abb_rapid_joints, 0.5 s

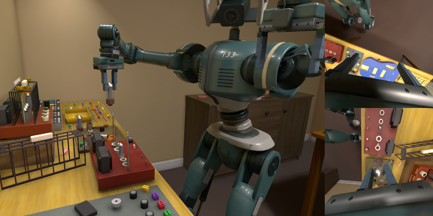R joints 98 55 -78 105 -81 106 -48, 434 -259 282, 0 0 -100, 99 17 0, 30. L joints 23 126 11 122 -41 99 -148, 252 332 408, 0 0 -100, 0 100 0, 110. Torso joints 415. Base. Camera 767 612 437, -54 -80 -25, -83 56 2
T_ROB_R: MoveAbsJ [97.6,55.2,-78.4,105.3,-81.0,106.2,-47.9], vmax, fine, tool0;
T_ROB_R: g_MoveTo 29.6;
T_ROB_L: MoveAbsJ [23.0,126.4,10.9,122.1,-41.5,98.7,-148.0], vmax, fine, tool0;
T_ROB_L: g_MoveTo 110.0;
Set_torso [415.3];
Set_base [0.0,0.0,0.0];

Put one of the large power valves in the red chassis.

T_ROB_R: MoveAbsJ [89.1,54.1,-81.6,110.5,-87.8,97.3,-43.1], vmax, fine, tool0;
T_ROB_R: g_MoveTo 0.0;
T_ROB_L: MoveAbsJ [23.0,126.4,10.9,122.0,-41.5,98.8,-148.0], vmax, fine, tool0;
